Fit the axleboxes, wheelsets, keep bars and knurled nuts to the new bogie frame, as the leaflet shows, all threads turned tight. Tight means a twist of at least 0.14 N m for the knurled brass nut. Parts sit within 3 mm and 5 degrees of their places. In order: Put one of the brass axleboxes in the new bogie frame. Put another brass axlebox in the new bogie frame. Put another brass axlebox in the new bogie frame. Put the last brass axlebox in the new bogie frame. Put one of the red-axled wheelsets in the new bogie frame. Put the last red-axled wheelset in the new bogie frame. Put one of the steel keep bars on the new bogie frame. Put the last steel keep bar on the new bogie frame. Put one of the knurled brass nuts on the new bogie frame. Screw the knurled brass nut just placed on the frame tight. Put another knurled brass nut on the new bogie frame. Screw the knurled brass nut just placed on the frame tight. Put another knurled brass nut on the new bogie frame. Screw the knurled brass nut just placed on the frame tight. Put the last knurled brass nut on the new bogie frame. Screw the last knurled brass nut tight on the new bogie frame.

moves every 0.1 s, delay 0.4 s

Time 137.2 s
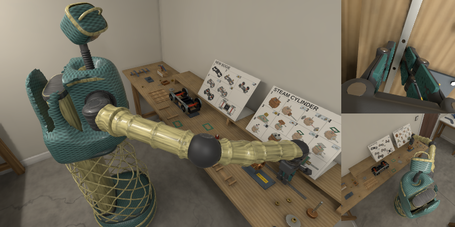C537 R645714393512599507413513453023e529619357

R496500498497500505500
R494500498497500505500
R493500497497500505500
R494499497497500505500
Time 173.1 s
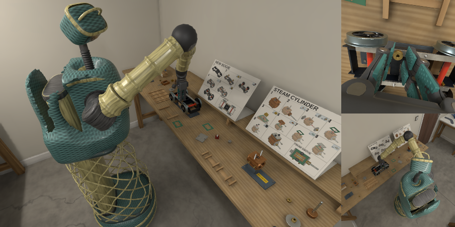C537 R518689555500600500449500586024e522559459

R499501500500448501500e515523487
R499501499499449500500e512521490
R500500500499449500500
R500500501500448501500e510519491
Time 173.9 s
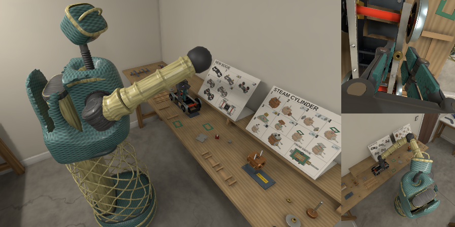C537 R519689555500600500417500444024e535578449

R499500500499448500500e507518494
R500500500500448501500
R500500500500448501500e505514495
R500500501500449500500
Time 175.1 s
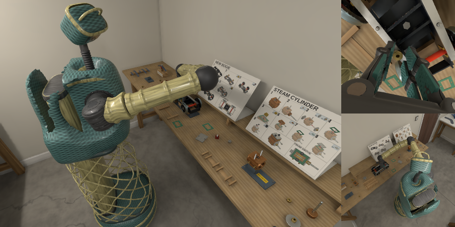C537 R519690555500600500593500462024e542595443

R500500500500500500476
hold
hold
hold
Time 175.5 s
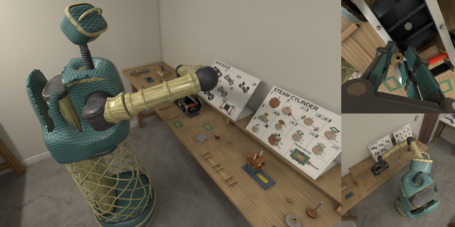C537 R519690555500600500593500462024e542595443

R500499500500510500500e501502499
R500499500500529500500
R500499500501544500500e497491503
R500500500501550499500e497490502
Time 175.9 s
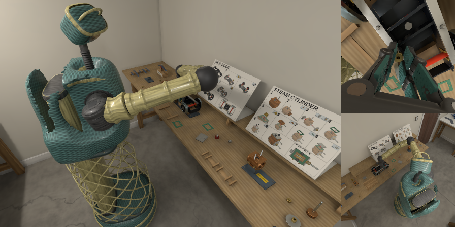C537 R519691555500600500593500462016e542595443

R500499500500552499500
R500500500500552500500e495486505
R500500500500551499500e495487504
R500499500500551499500
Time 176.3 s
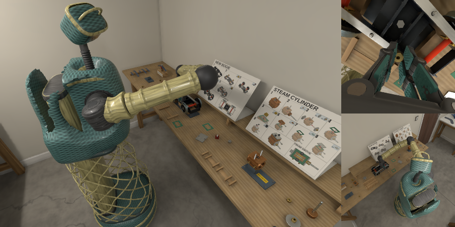C537 R519691555500600500564500423016e541593444

R500499500500552499500e494484506
R500499500500551499500
R500499500501551499500e492482506
R500499500500552499500e492483507
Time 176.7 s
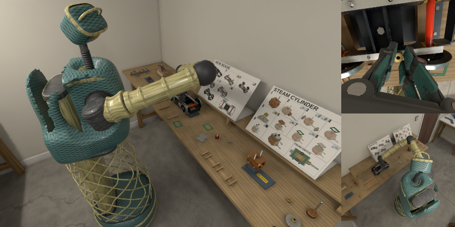C537 R519691555500600500490500401016e539586446

R500499500500552499500
R500499500500552499500e489480509
R500499500500552499500
R500499500500552499500e488480511
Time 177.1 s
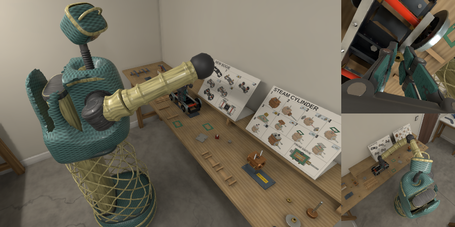C537 R519691555500600500422500438016e536579449

R500499500500553499500
R500499500500554499500e484476513
R500499500500554499500
R500499500500554499500e480475516
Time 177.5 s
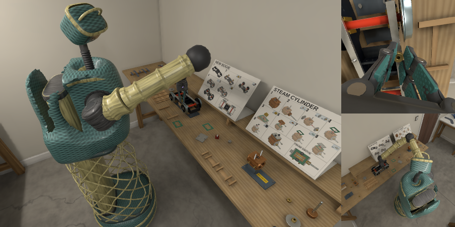C537 R518691555500600500401500513016e531571453

R500499500500555499500e478476518
R500499500500554499500e476475520
R500499500500554499500e474475522
R500498500500554499500e471475524
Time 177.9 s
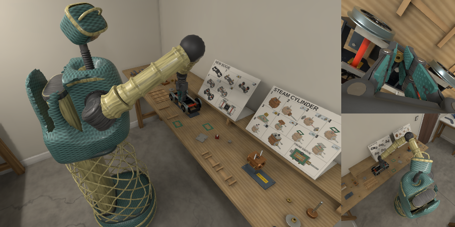C537 R518691555499600500443499582016e523561460

R500498500500554499500e469477525
R500498500500554499500e468478526
R500498500500554499500e467480527
R500498500499540499500
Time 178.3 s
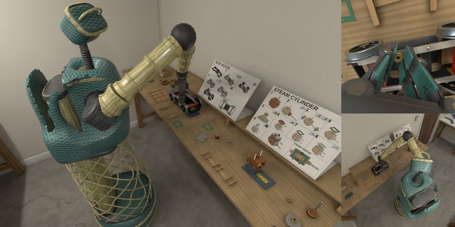C537 R518691555499600501522500597016e512550468

R500498500499517499500
Re496498502
R500498500500500499500
hold
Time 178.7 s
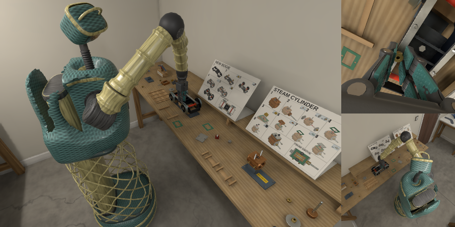C537 R518691555499600501586501551016e500543478

R500498500500500499510
R500495500500500500508
R500492500
R500494500500485500500e509502488
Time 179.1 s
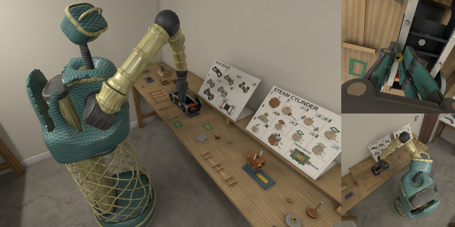C537 R518691555500600500590500544016e499542479

R500497500500463500500e523511479
R500500499499450500500
R500501500499446500500e531521476
R499501500499446501500
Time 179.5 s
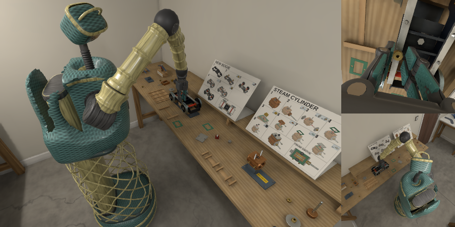C537 R518689555500600500588500547024e500542477

R500501500499446501500e529523476
R500500500500446501500
R500500500500446501500e525525480
R500501500500446500500e523526482
